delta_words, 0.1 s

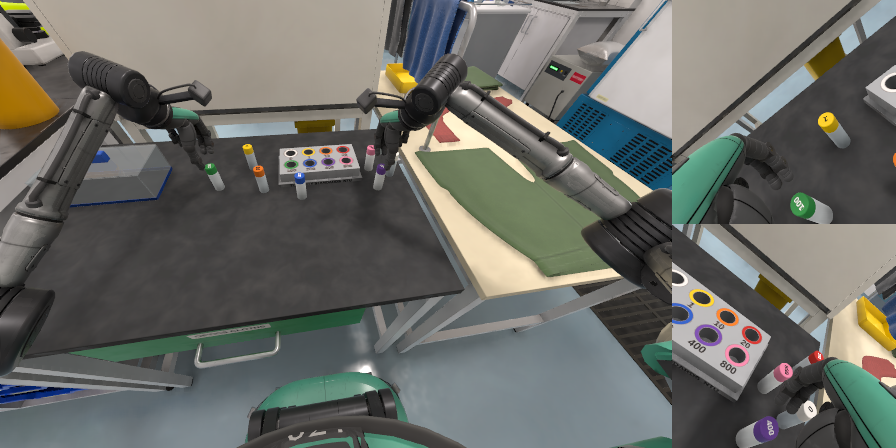R 125 323 465, 0 100 0, -13 0 99, 44, tips 15 18 124, 24 76 125, 6 76 125, -10 40 66, -21 39 60. L -305 321 452, 0 100 1, 14 1 -99, 44, tips 15 -17 124, 24 -76 125, 6 -77 125, -10 -40 66, -21 -39 60. Base. Head -8 42. Camera 1250, 2 78 62, 100 -2 0

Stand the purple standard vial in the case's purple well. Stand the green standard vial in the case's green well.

R left 2 down 4 away 4 tipaway 0 open 1t500500500i500500500m501500500r500500500l500500500 L down 3 away 4 tipaway 0t500501500i500501501m500500500r500500500l500500500
